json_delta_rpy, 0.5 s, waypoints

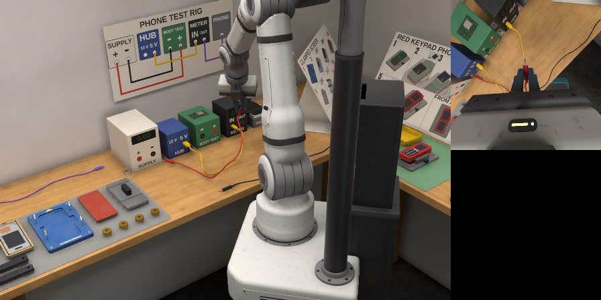R 264 -413 195, 2 -33 -94, -100 -6 0, 10. Base. Camera -111 1157 976, 23 -84 -50, -97 -24 -4

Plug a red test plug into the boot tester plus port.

{"arm": {"position": {"x": 54.2, "y": -49.6, "z": -81.4}, "rotation": {"roll": -0.6, "pitch": -0.3, "yaw": 34.8}, "grip": 0.00}, "base": {"forward": -0.2, "left": 0.0, "turn_left": 0.0}}
